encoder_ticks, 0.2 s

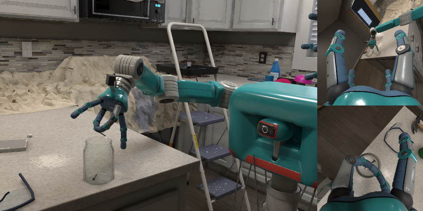R joints 95 32 -47 46 71 -68 125, 743 -131 135, 62 32 -72, 7 -94 -35, 0, tips 0 -5 111, 80 0 120, 0 6 111, -80 0 120. L joints 52 98 11 131 -65 37 -65, 336 185 367, 58 -81 -7, -81 -59 2, 126, tips 0 73 123, 73 0 123, 0 -73 123, -73 0 123. Torso joints 330. Camera 1110 541 372, -62 -75 -21, -77 63 4
3131,2409,1509,2572,2858,1271,3466,0,0,-5,111,80,0,120,0,6,111,-80,0,120,2641,3165,2172,3543,1306,2464,1305,126,0,73,123,73,0,123,0,-73,123,-73,0,123,330

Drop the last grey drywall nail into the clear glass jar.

3132,2409,1509,2571,2858,1271,3465,11,0,-14,111,84,0,117,0,15,111,-83,0,118,2641,3165,2172,3543,1306,2464,1305,126,0,73,123,73,0,123,0,-73,123,-73,0,123,330
